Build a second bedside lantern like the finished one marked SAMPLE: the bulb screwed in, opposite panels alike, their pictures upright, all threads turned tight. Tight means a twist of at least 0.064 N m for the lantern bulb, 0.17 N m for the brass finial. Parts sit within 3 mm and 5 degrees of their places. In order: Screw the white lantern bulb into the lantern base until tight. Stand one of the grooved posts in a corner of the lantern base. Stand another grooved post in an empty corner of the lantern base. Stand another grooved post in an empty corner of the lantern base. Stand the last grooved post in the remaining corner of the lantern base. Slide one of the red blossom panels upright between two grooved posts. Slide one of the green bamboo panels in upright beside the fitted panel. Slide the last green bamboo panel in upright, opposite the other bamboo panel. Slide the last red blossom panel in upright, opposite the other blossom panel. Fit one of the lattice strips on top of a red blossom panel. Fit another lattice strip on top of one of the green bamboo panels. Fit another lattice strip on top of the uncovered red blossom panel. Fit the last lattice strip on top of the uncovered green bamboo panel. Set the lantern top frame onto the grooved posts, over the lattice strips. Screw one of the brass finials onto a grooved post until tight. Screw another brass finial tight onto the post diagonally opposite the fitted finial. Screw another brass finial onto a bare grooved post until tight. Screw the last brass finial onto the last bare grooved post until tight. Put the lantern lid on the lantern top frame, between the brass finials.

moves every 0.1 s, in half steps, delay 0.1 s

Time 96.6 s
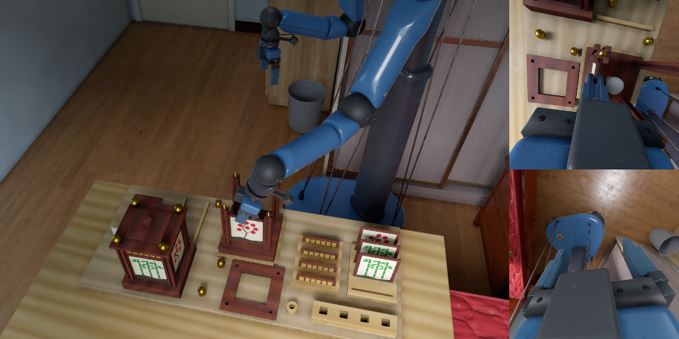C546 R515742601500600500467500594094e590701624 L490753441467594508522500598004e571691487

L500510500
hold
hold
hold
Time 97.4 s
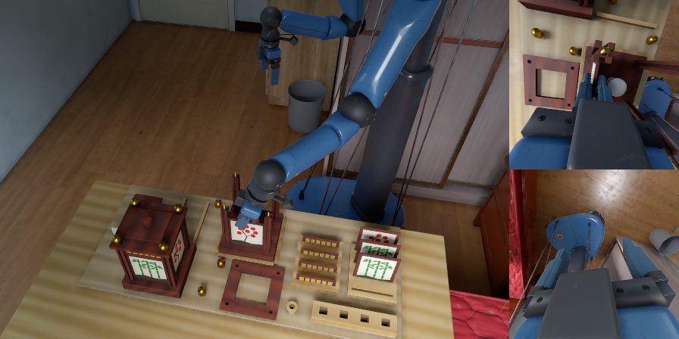C546 R515742601500600500467500594094e590701624 L490756441467594508523500597019e571691487

hold
hold
L502492501
L502480501
L500462500
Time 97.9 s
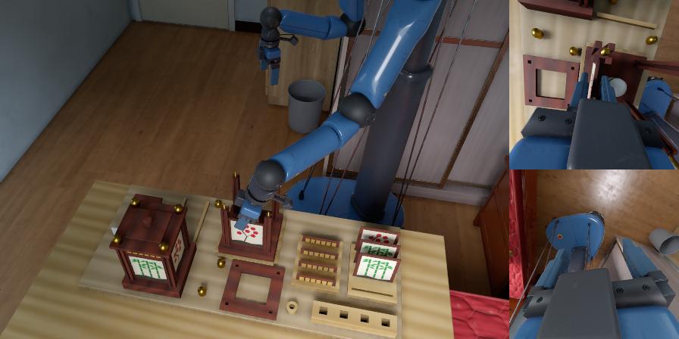C546 R515742601500600500467500594094e590701624 L490755441467594508523500597022e571691487

L498438499
L507420498
L518410496
L540424489
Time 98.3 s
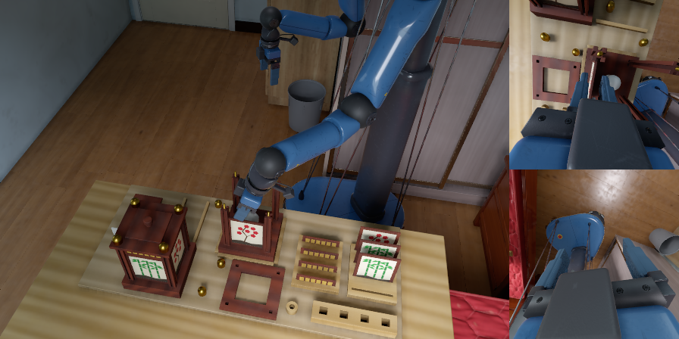C546 R515742601500600500467500594094e590701624 L491742441466594507523500597022e572692488

L564454481
L583484477
L595510472503498499500
L599524472
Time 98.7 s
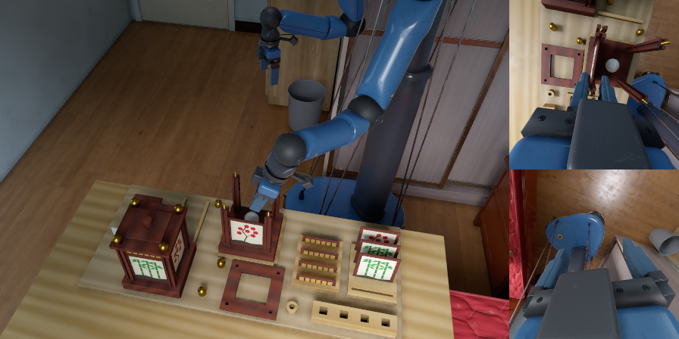C546 R515742601500600500467500594094e590701624 L504731437466594507523501597022e578694488

L601528473
L599528472
L599526472
L599526474
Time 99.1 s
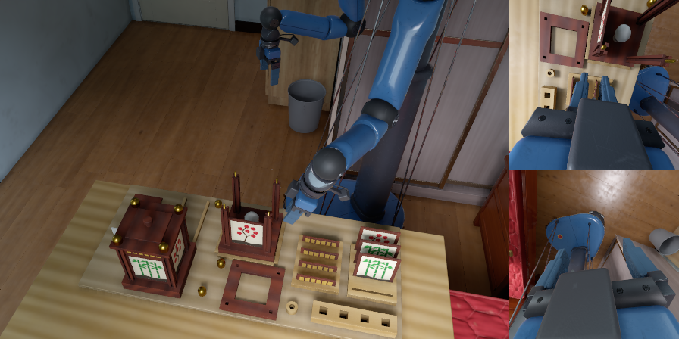C546 R515742601500600500467500594094e590701624 L526737430466594508522499598022e589698491

L599528474
L597528471
L597528471
L599526472
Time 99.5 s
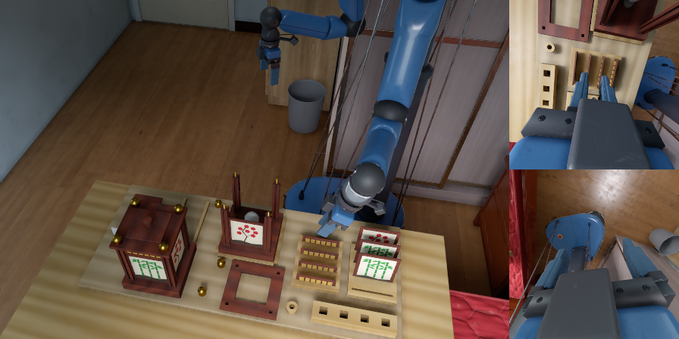C546 R515742601500600500467500594094e590701624 L548743424466594508522499598022e597700493

L599526472
L592526474498498499500
L585524477
L566518483
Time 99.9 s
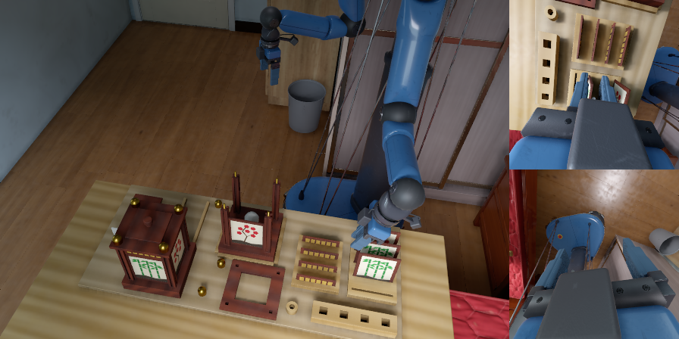C546 R515742601500600500467500594094e590701624 L570749418466594507521500598022e602700493

L543510488
L524506494
L508502496
hold
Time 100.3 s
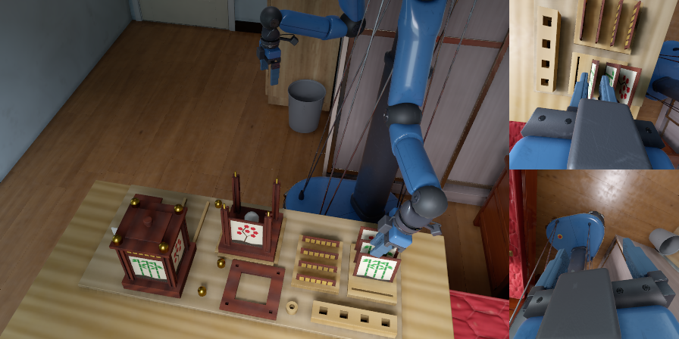C546 R515742601500600500467500594094e590701624 L581752415466594507521500598022e604700491

hold
hold
L500510500
L502524501
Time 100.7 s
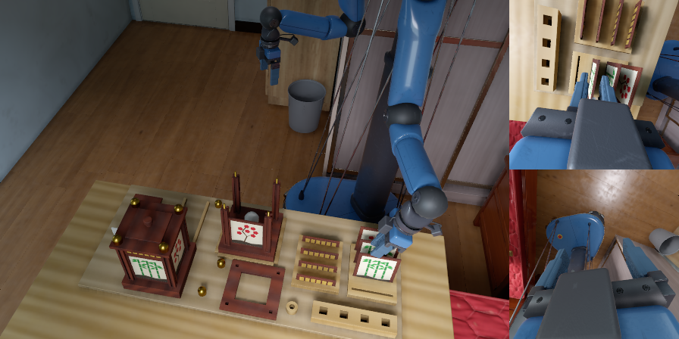C546 R515742601500600500467500594094e590701624 L581752415466594507521500598022e604700491

L502540501
L501548503
L499540502
L500526500500500500478
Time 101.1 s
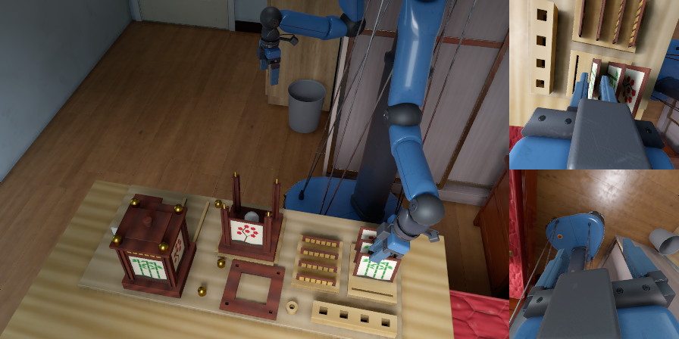C546 R515742601500600500467500594094e590701624 L581760415466594507521500598022e604700491

L501512498
hold
hold
hold
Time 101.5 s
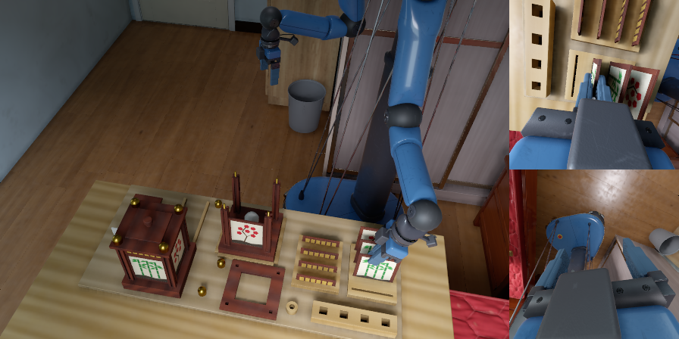C546 R515742601500600500467500594094e590701624 L581764415466594507521500598004e604699490

hold
L499498502
L499488502
L500474500
L497450501
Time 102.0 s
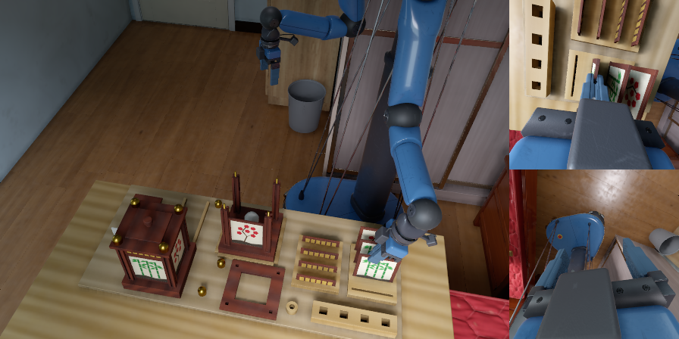C546 R515742601500600500467500594094e590701624 L581763415466594507521500598004e604699491

L493428502500498500500
L480414508500490500500
L463408514502484501500
L446416521502478501500
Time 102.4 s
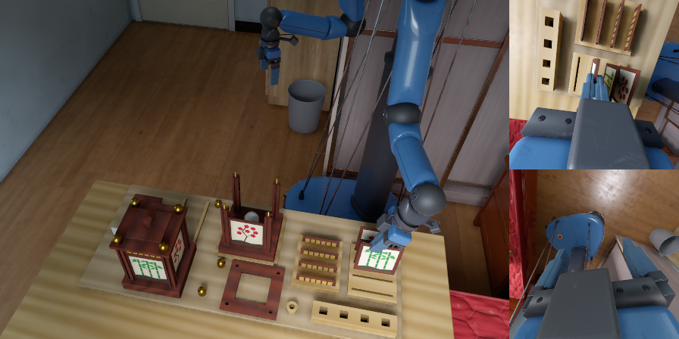C546 R515742601500600500467500594094e590701624 L579748416466594505517501598004e604700493

L432428524502470501500
L424434528502466501500
L422436529502466501500
L422436529500466500500
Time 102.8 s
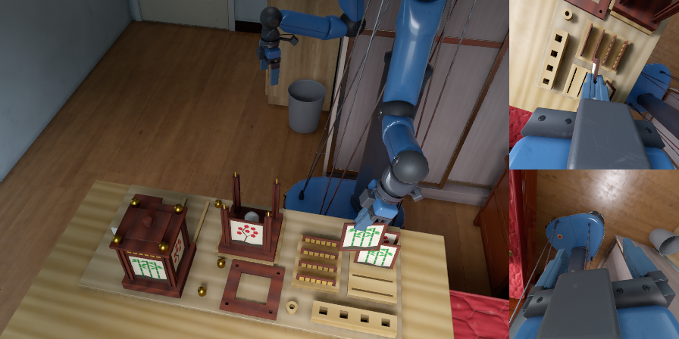C546 R515742601500600500467500594094e590701624 L565731421466594498496500600004e601701496

L422436529499466502500
L422438529501466503500
L421442531502464501500
L416450532500462500500
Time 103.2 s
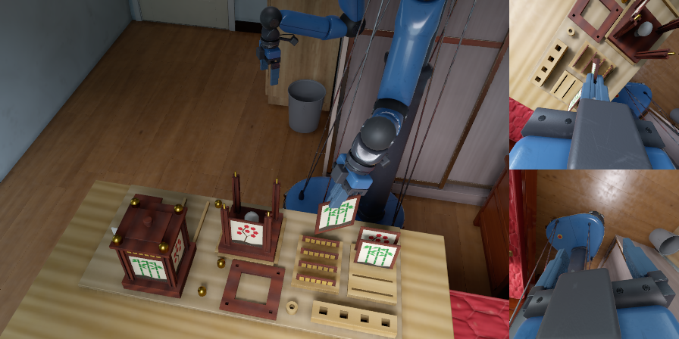C546 R515742601500600500467500594094e590701624 L547717428468594489470500595004e596701497

L412456532499462502500
L411464534501460503500
L409472535500458500500
L406484537500458500500
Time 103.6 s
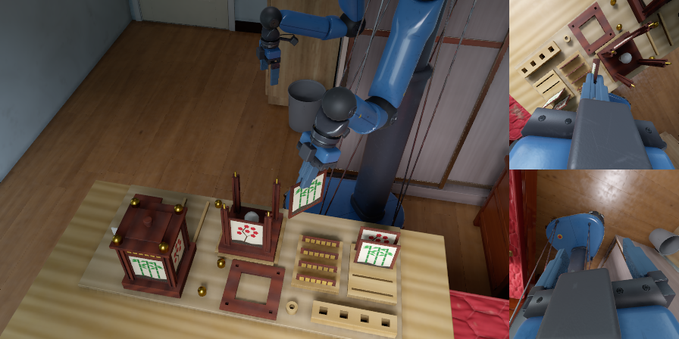C546 R515742601500600500467500594094e590701624 L528707435472594480442500582004e587699495

L406494537501458503500
L406502537501456503500
L408506537500456500500
L408506537500458500500
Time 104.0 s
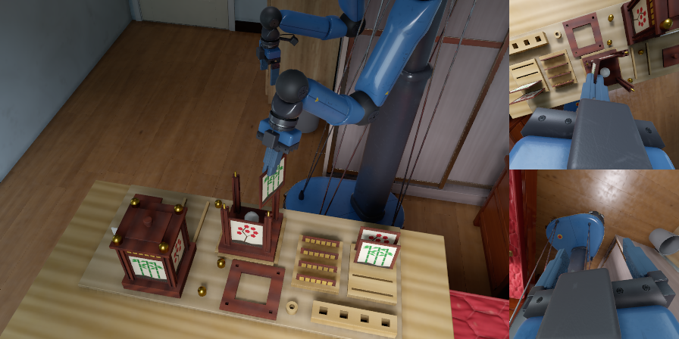C546 R515742601500600500467500594094e590701624 L507705443480594472419500558004e574695496

L413506537499460502500
L425504533499466502500
L442504526500472500500
L462504516502482501500
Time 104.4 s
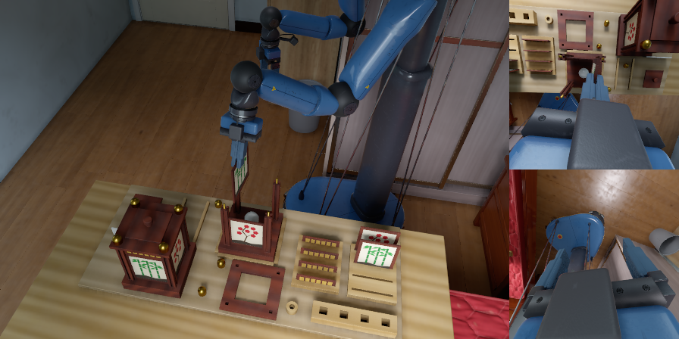C546 R515742601500600500467500594094e590701624 L488707451490594467405500531004e560688497

L480506508501492503500
L493504502499496502500
hold
L502498501
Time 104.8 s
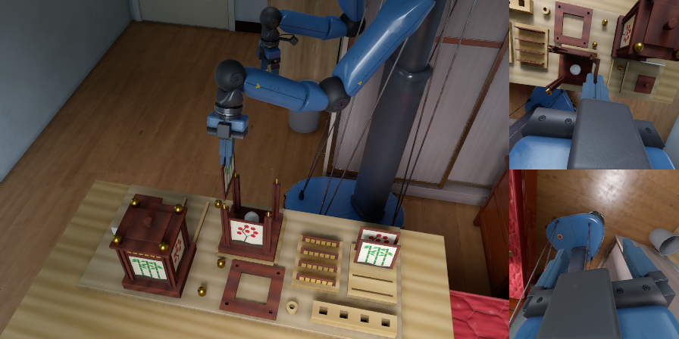C546 R515742601500600500467500594094e590701624 L482708453492594466402500522004e555686498

hold
L500502500
L500510500
L502520501
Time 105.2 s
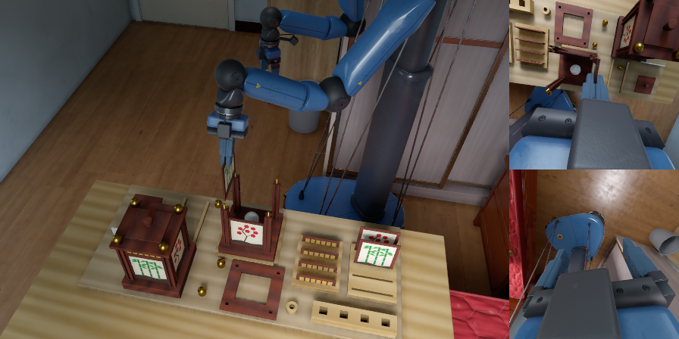C546 R515742601500600500467500594094e590701624 L482708453492594466402500522004e555686498

L502524501
L502522501
L501522503
L499526502
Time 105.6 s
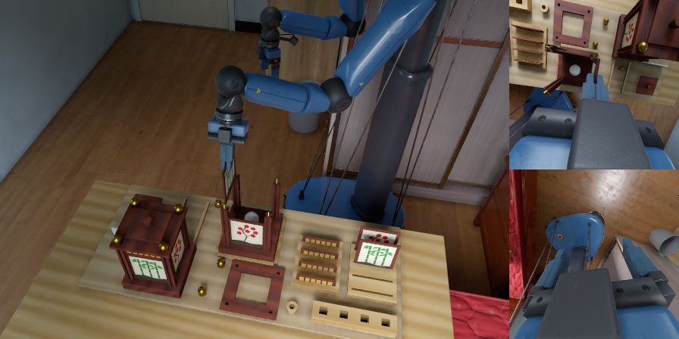C546 R515742601500600500467500594094e590701624 L482713453493594466402500522004e557687499

L500538500
L500552500
L500564500
L500572500
